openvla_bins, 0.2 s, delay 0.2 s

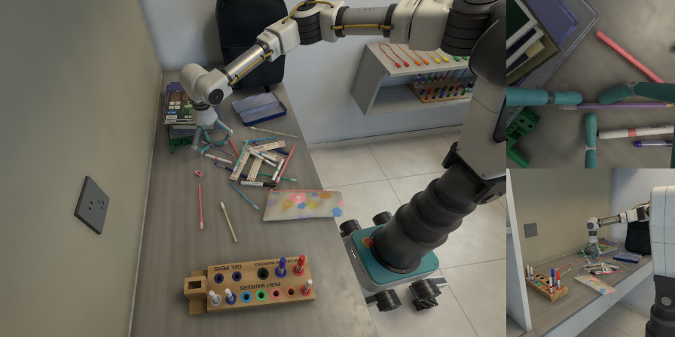R -155 -74 969, 3 61 79, 50 68 -54, 25, tips 0 -19 168, 16 9 167, -16 9 167. Base. Camera 697, -3 -61 -79

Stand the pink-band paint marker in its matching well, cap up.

126 129 111 127 107 101 36 128 128 128 128 128 128 128 128 128 128 128 128
